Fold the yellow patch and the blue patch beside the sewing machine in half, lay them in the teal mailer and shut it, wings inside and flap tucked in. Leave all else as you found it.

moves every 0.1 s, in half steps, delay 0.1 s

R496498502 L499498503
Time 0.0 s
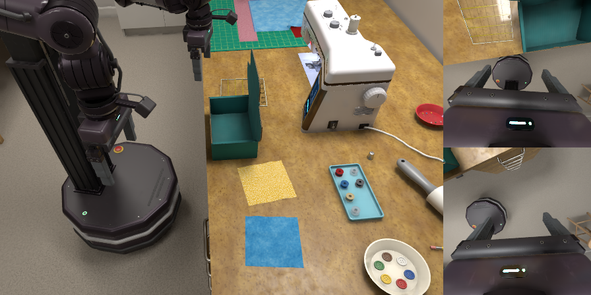C546 R445628364500600500483500402110e377530357 L481641465500600500483500402110e419607529

B501497501
B502491505
R498498501 B504482511
B506472516
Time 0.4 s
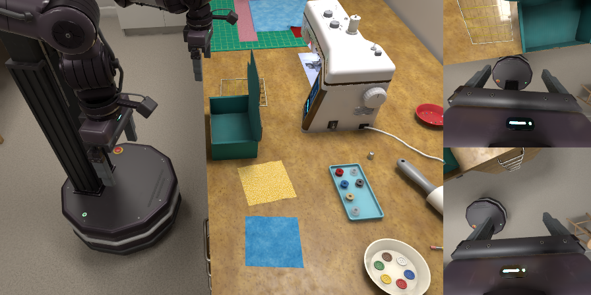C546 R447628362500600500484500401110e380530353 L482641464500600500484500401110e419607525

L498500496 B509464520
B510458524
B511454527
B512450528
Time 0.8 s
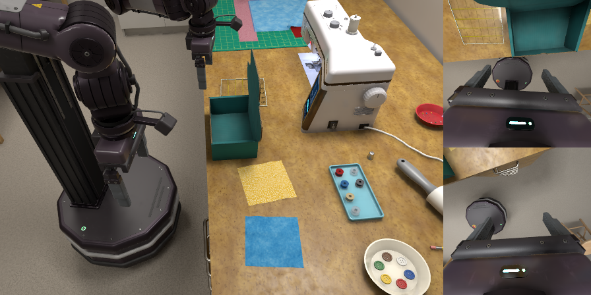C546 R458628349500600500491500400110e391530336 L485641453500600500491500400110e418607510

B513449529
B513449529
B512451529
B511454527
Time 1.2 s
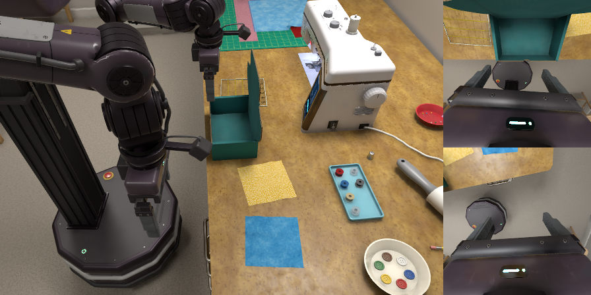C546 R472628334500600500500500400110e407530315 L490641440500600500500500400110e418607491

B510459524
B508466519
B506474515
B504482511
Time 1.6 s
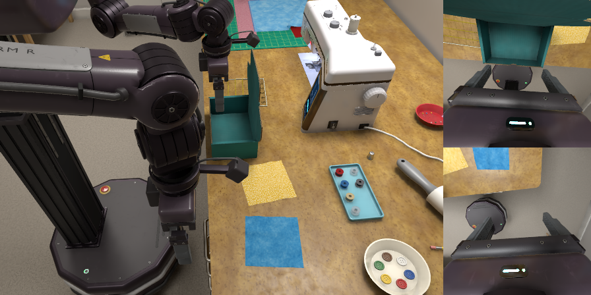C546 R483628324500600500506500400110e419530302 L494641431500600500506500400110e419607478

B502491506
hold
hold
R507500510497490488491 L491498531504510489490 B500500500
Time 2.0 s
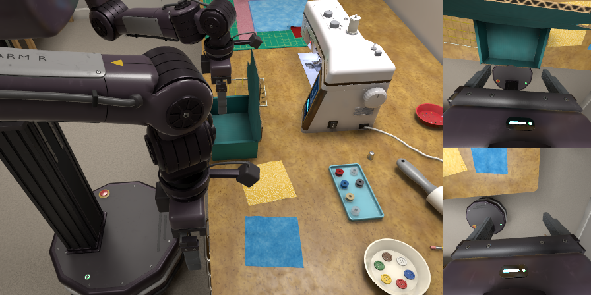C546 R484628324500600500508500400110e420530300 L494641431500600500507500400110e419607477

R520504515493482477482 L486498558510520480480e466514554
R522504518491480473500 L481500567513524476500
R523502520491478473473 L481498567513526476470
R524500522490478471500 L482498569511526477500
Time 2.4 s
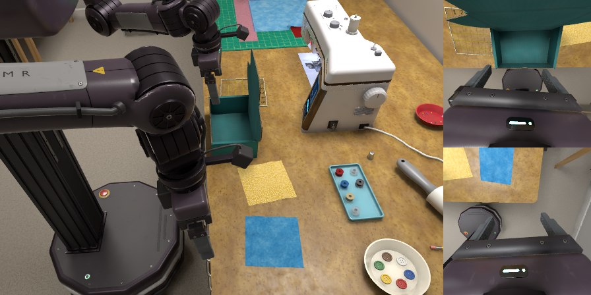C546 R490629327519598496522492403086e413541299 L491641444517598507491509401094e410610492

R524502522490478471489 L483498570511524477475
R522502523490478474500 L482496569511524477500
R524500522491478473491 L483496566511524477490
R525500524491478473500 L483496566511524477500
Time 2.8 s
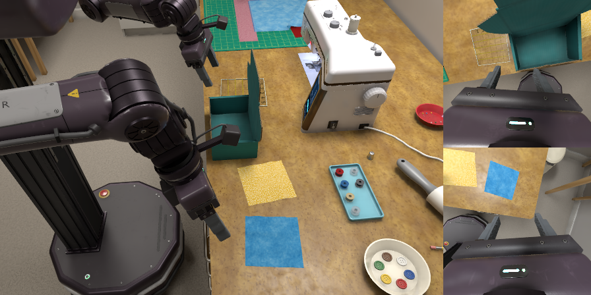C546 R496629332539592494535479409066e404554300 L488640459536593510475520405059e400607511

R523502524491478473491 L483496566513524476491
R524502526491478473500 L483496566513524476500
R525504528490476474491e470514508 L483496566511524477490
R524506531490474476500e484502503 L482496564511524477500
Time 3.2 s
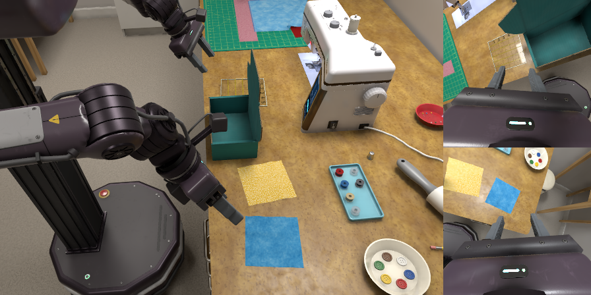C546 R501630337557582496545465417048e396560302 L484640473554584510463534413040e395591536

R525508532491474478492 L482496564511524477490
R526512536490472480500 L481496567511524477500
R525516539489470483494 L481496562512522479500
R525520541488468488500 L486496540508514485500
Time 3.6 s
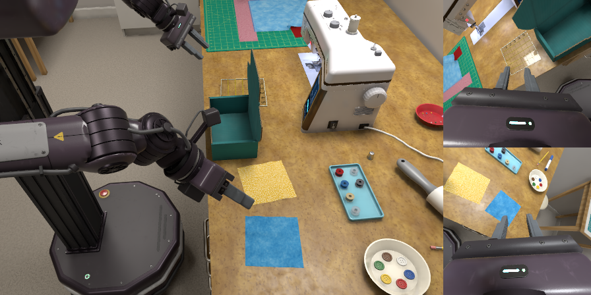C546 R507633345568573503554452431034e397560302 L481639487569572505455548424030e398567554

R525526546487468495500 L494498514
R522534545487470506500 L498500501500500500500
R518540547487472515500
R516540546487474520500
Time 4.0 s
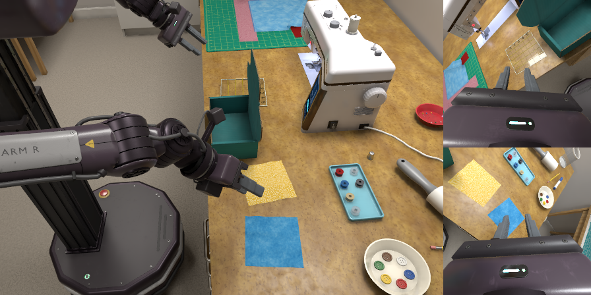C546 R513641354564576511570448450034e406567305 L480639488570571505455550426030e398565555

R513538545488474521497
R510538544486476522497
R510540544487476524500
R512540543487476524497
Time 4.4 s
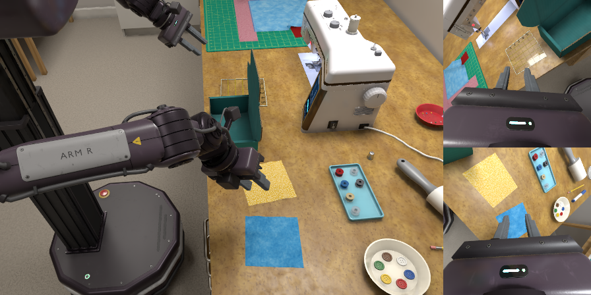C546 R516650364548587514585458470031e418580313 L480639488570571505455550426030e398565554

R513538540486476522500 L498500501
R511538541486478522500
R511538541486478522500
R511538541485476525500
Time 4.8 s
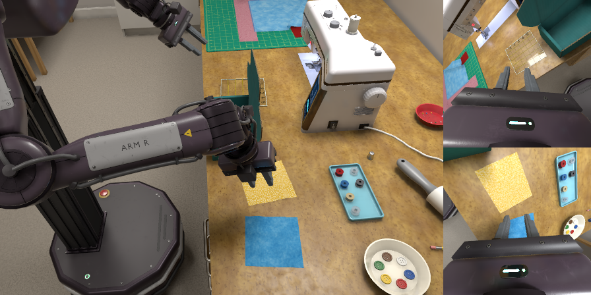C546 R519659373530595512595471490031e433587326 L480639488570571505455550426030e398565555

R512538539485476525500
R512536539486478522500
R510536539486478522500
R510536539486476522500
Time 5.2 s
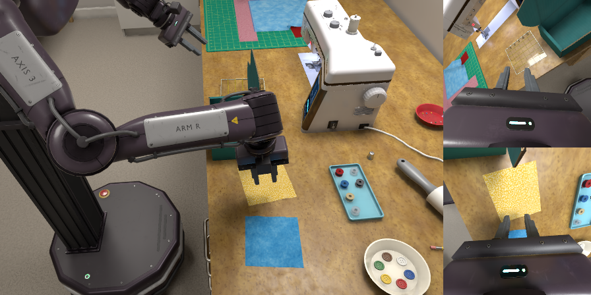C546 R522668382510599505599489509031e450588342 L480639488570571505455550426030e398565555

R510534535488478521500
R505520520493488512500
hold
hold
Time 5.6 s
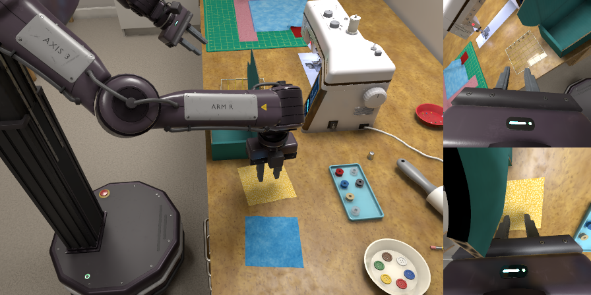C546 R524673388500600500598500520031e459585354 L480639489570571505455550426030e397565555

hold
R497500499500500500500
hold
R500498500
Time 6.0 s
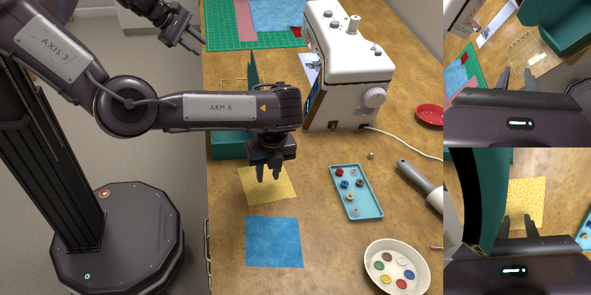C546 R524673387500600500598500520031e459585354 L480639488570571505455550426030e397565555

L496498497
hold
hold
hold
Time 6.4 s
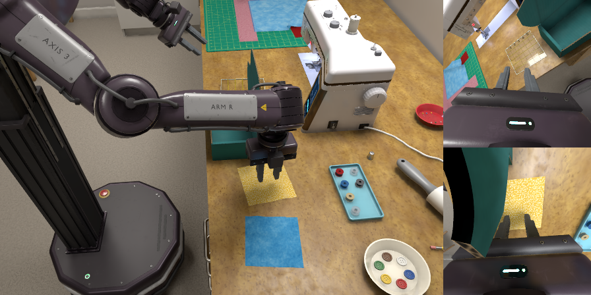C546 R524673387500600500598500520031e459585354 L480639488570571505455550426030e397565555

hold
R498516501
R496530502
R496530500
R497520499
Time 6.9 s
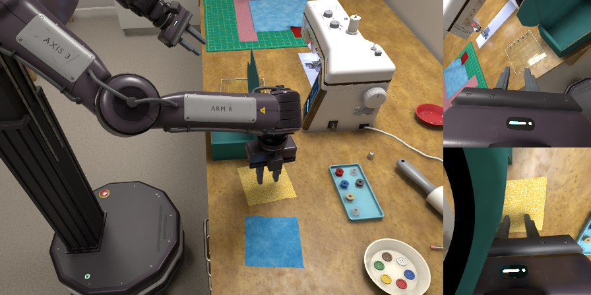C546 R524677387500600500598500520031e459586355 L480639488570571505455550426030e397565555

R498514501
R497510499
R497504499
hold
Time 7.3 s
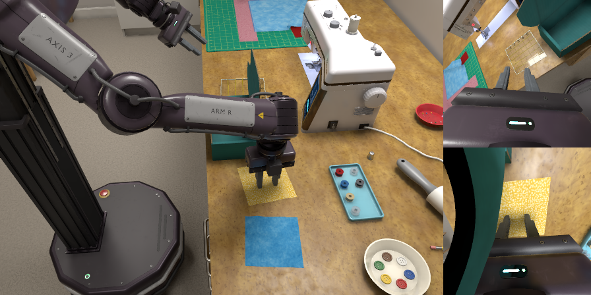C546 R524680388500600500598500520031e459586357 L480639488570571505455550426030e397565555

hold
R497502499500498500493
R497502499500498500490
R497502499500500500490
R496504497500500500490
